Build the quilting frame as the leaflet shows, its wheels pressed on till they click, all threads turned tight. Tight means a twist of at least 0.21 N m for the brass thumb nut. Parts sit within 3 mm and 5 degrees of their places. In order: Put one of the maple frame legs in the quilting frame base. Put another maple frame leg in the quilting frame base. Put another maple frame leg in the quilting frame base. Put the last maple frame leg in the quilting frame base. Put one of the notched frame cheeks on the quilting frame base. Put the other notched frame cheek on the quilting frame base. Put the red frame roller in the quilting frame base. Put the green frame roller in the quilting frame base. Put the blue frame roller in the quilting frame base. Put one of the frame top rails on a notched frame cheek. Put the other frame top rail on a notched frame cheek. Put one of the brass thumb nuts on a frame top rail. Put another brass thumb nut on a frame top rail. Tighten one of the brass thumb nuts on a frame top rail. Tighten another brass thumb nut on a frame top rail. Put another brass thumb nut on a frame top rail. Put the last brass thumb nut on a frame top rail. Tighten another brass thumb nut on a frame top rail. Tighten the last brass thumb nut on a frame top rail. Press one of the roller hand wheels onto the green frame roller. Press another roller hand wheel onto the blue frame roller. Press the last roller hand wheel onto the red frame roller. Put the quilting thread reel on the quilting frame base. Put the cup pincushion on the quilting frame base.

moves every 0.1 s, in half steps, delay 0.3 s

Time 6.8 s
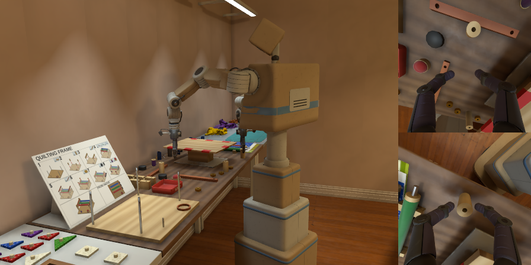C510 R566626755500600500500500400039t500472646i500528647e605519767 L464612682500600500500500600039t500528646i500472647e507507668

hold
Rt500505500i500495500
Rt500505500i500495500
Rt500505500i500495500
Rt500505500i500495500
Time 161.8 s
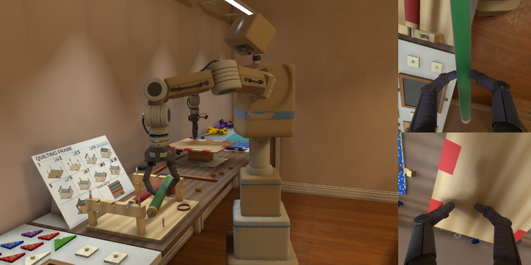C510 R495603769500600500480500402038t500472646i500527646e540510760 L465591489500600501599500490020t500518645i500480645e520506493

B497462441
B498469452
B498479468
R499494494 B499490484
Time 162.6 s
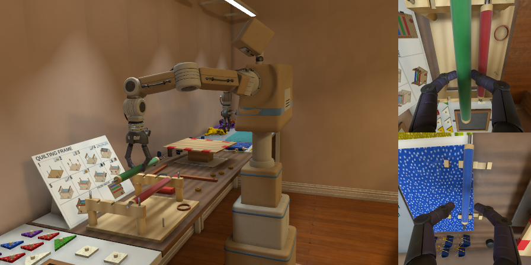C510 R545603810499600500453500412038t500472646i500527646e591510791 L439590549500600500593500462020t500518645i500480645e490506543

hold
hold
hold
hold
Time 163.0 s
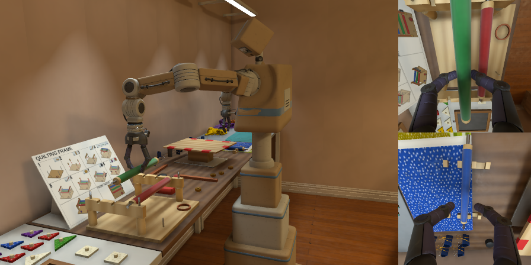C510 R545603809500600500453500412038t500472646i500527646e590510791 L439591549500600501593500463020t500518645i500480645e490506542

R499520498 L500518500507500497500
R497546499 L498538501514498493500
R496574500 L497546499512498497500
R496586500 L500540500506500499500
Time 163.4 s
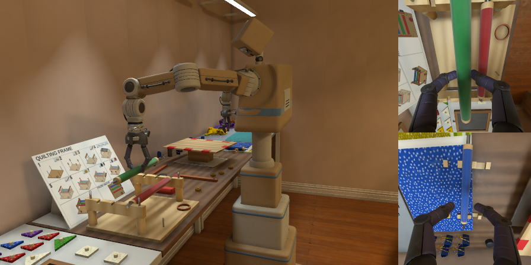C510 R545603809500600500453500412038t500472646i500527646e590510791 L439591549500600501593500463020t500518645i500480645e490506542

R497572499 L504522500
R500550500
R502526499
R502506499
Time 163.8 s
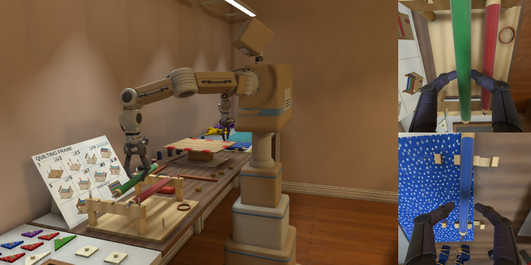C510 R543619809500600500453500411037t500472646i500527646e585516790 L438601549504600508593500463020t500518645i500480645e487511545

hold
hold
hold
hold
hold
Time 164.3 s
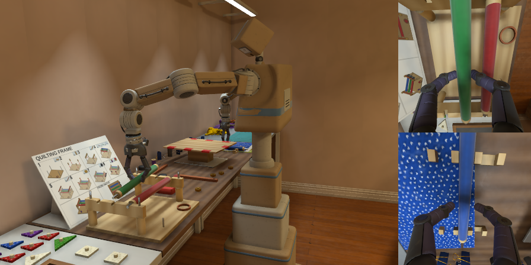C510 R543624809500600500453500412038t500472646i500527646e583520789 L438601549503600508593500463020t500518645i500480645e487511545

hold
L501506502
L501516502498502501500
R503498501 L501520502
L503518501
L502514499
L500508496
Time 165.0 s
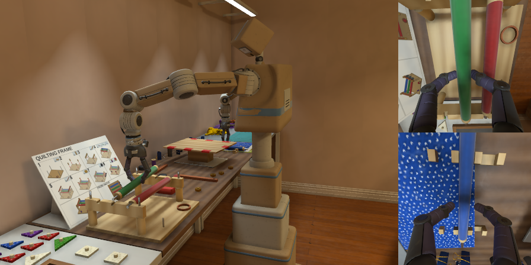C510 R543624809500600500453500412038t500472646i500527646e583520789 L438603549503600508593500463020t500518645i500480645e486512546

L499504494
L502502495498500501500
L503504496495500503500
L504508500493500503500
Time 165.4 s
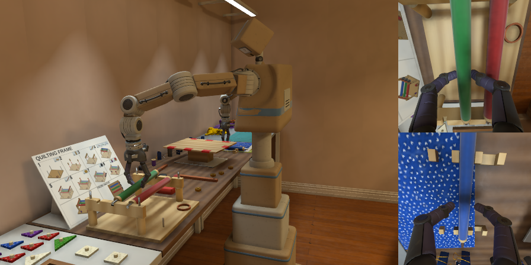C510 R543624810500600500453500412038t500472646i500527646e583520789 L438607549503600507593500462020t500518645i500480645e486514547

L504510503491500504500
L504508505491500504500
L504502503
Lt500464478i500552459
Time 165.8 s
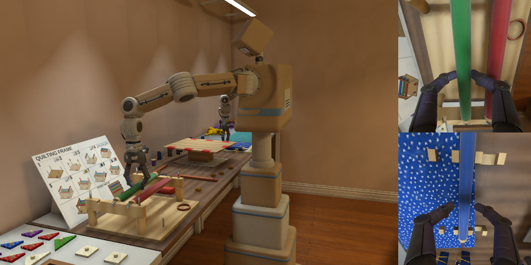C510 R543624810500600500453500412038t500472646i500527646e583520789 L437609548502600504593500462020t500518645i500480645e486515546

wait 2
L503498501t500480491i500532484
Lt500500501i500501500
Lt500502500i500498500
Lt500504500i500496500
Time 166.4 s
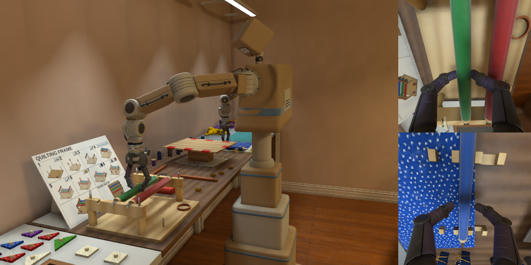C510 R543624810500600500453500412038t500472646i500527646e583520789 L438610548500600500593500462021t500518645i500480645e486515546

Lt500504499i500497500
hold
Lt500503500
Lt500503500
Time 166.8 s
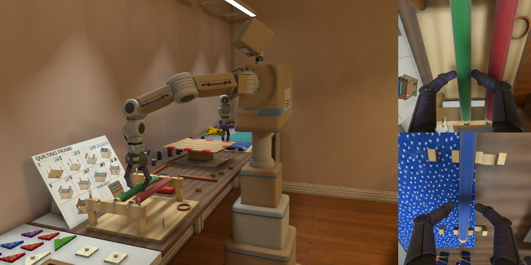C510 R543624810500600500453500412038t500472646i500527646e583520789 L437610548500600500593500462028t500521646i500477646e486515546

Li500499501
Li500498501
hold
hold
L504472500t500500501
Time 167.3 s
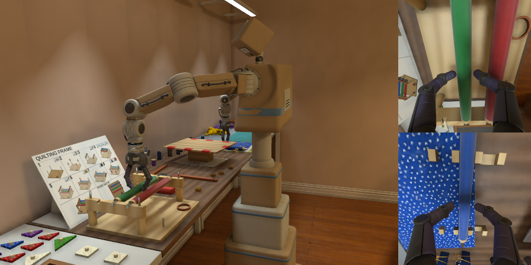C510 R543624810500600500453500412038t500472646i500527646e583520789 L438610548500600501593500462035t500526645i500475647e486515546

L508450507500502500500t500497501i500503500
L525444537500516500500t500491498i500515496
L544452572500532500500t500497500i500503500
L560470600500544500500t500486495i500520493
L566488614499552498500t500503501i500495502
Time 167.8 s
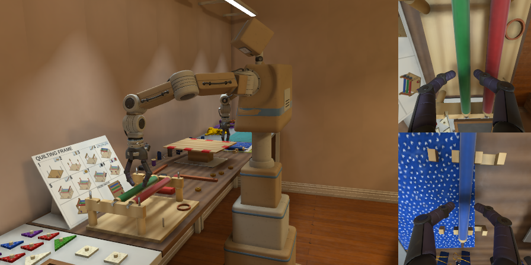C510 R543624810500600500453500412038t500472646i500527646e583520789 L438604550500600501592500461033t500525646i500475647e487513544

L569498620499556498500
L573502623501556497500
L574510620502552499500
R504496498 L572520621502552499500i500498500e457500563
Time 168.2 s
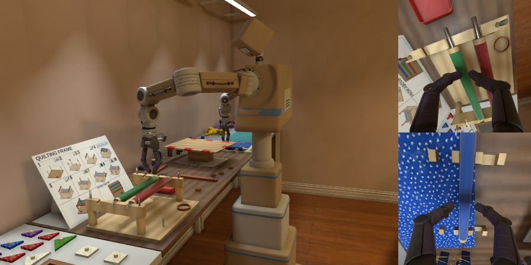C510 R543624810500600500453500412038t500472646i500527646e583520789 L450599571500600500574500433015t500517644i500486644e490510541

L569532615501550497500e451506577
L569542615501552497500e450518593
L566548613502552499500e455528604
L567550610502552499500e463534616
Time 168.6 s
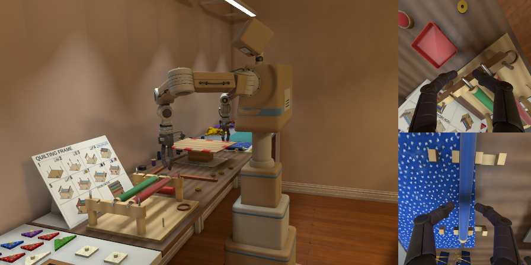C510 R543624810500600500453500412038t500472646i500527646e583520789 L464602595499600499544500410028t500523646i500478647e484510549

L567550610502552499500e472536620
L567550612502550499500e483540626
L566548608502550499500e497544628
L563546607502548499500e510542626
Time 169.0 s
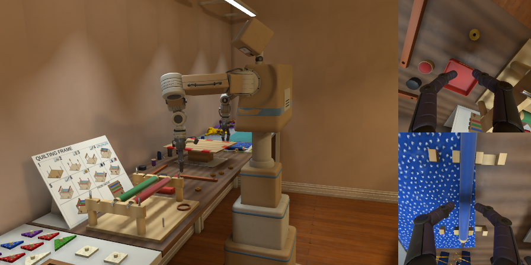C510 R543623810500600500453500412038t500472646i500527646e583520789 L477613619500600499509499400029t500523646i500478647e475515571

L556542593502542499500
L546534578503536501500
L532522551503526501500
L519512531502516499500
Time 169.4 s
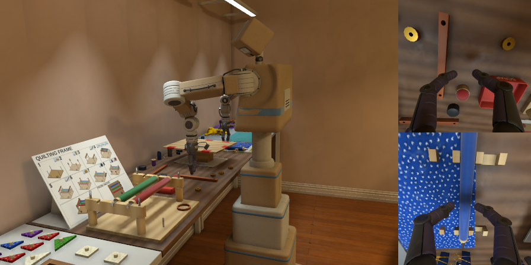C510 R543624810500600500453500412038t500472646i500527646e583520789 L490623642500600499474499404029t500523646i500478647e473523598

L509504514
hold
L503498496501500502500
hold
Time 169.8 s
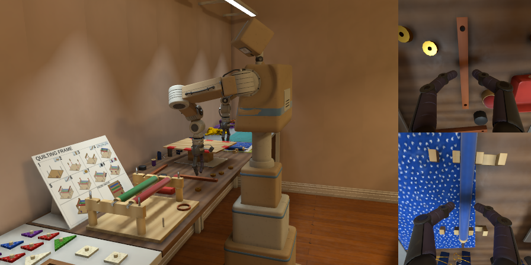C510 R543624810500600500453500412038t500472646i500527646e583520789 L496628653501600500458500409029t500523646i500478647e477528611

hold
hold
hold
L498498496
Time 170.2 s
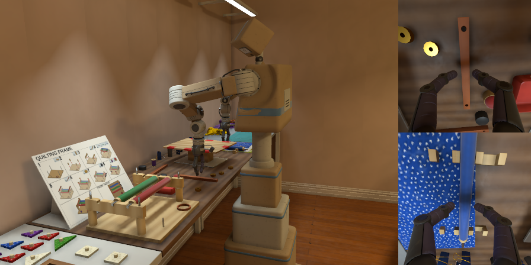C510 R543624810500600500453500412038t500472646i500527646e583520789 L496628653500600500458500409029t500523646i500478647e477529612

L497498495
hold
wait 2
R501516497
R499534498
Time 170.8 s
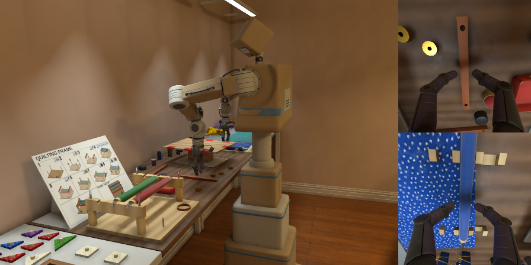C510 R543624810500600500453500412038t500472646i500527646e583520789 L496628652500600500458500409029t500523646i500478647e477529612

R499538498
R500530496
R501518497
R501504497
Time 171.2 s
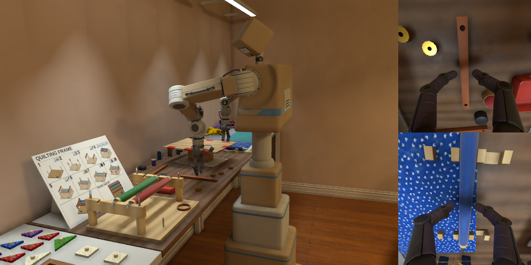C510 R543629810500600500453500412037t500472646i500527646e581523789 L496628652500600500458500409029t500523646i500478647e477529612

hold
hold
hold
hold
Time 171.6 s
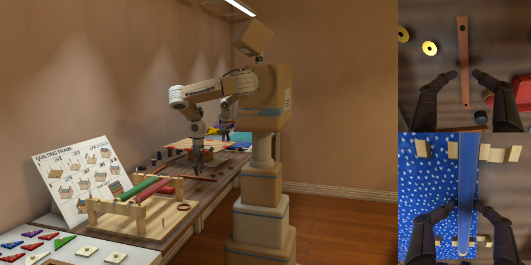C510 R543632810500600500453500412038t500472646i500527646e579526788 L496628652500600500458500409029t500523646i500478647e477529612

R502496495
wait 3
Rt500505500i500495500
hold
Rt500505500
Rt500505500i500495500
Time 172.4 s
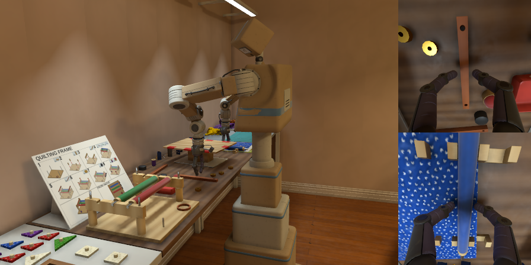C510 R543632810500600500453500412037t500472646i500527646e580526788 L496628652500600500458500409029t500523646i500478647e477529612

Rt500505500i500495500
Rt500505500i500499500
Rt500507497i500488496
Rt500523489i500466483
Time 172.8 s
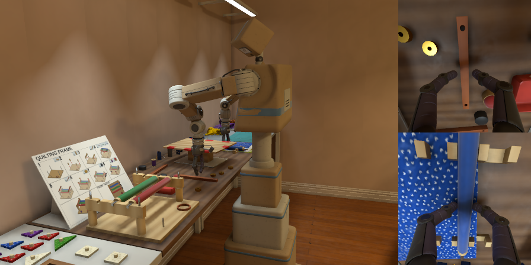C510 R543632810500600500453500412026t500479646i500522647e580526788 L496628652500600500458500409029t500523646i500478647e477529612

Rt500535479i500450465
R501494497t500537476i500448460
Rt500537476i500447460
Rt500537477
Rt500536478
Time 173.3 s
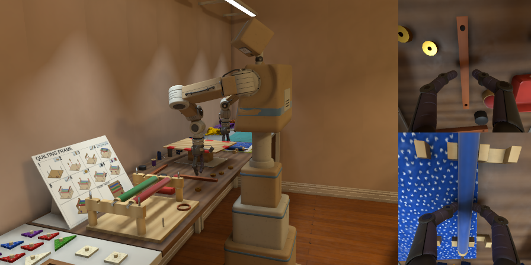C510 R543632810500600500453500412021t500482645i500520646e580526788 L496628653500600500458500409029t500523646i500478647e477529612

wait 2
R503478496
R503460496
R501452497
R501456497
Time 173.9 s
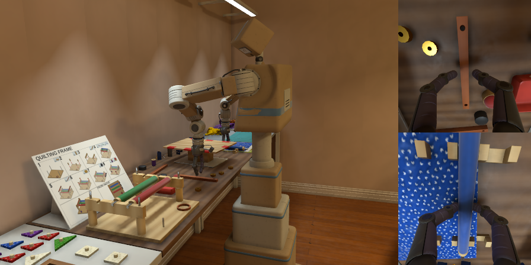C510 R543632810500600500453500412021t500483645i500520646e580526788 L496628652500600500458500409029t500523646i500478647e477529612

R500470496
hold
hold
hold
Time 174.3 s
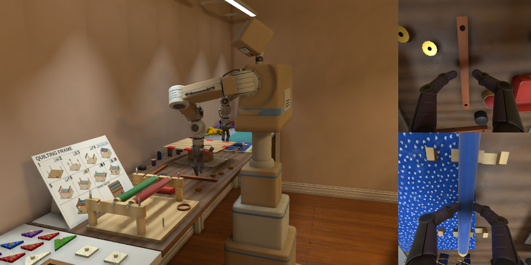C510 R543624810500600500453500412021t500483645i500520646e583521789 L496628652500600500458500409029t500523646i500478647e477529612

L503512496
L503528496
L503532496
L501526497
